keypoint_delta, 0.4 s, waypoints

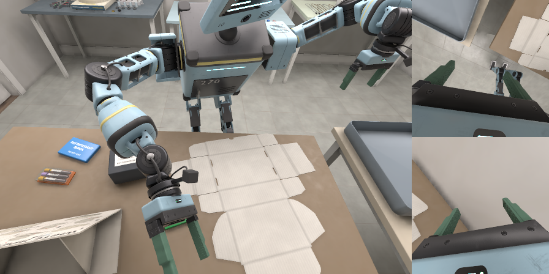R -19 423 59, 41 22 -88, -49 -77 -42, 97. L 575 397 616, 0 100 0, -98 0 -22, 110. Base. Camera 667, 2 76 65, 100 -3 0

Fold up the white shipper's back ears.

R521526511495536538445625511 L500501500 B500500500
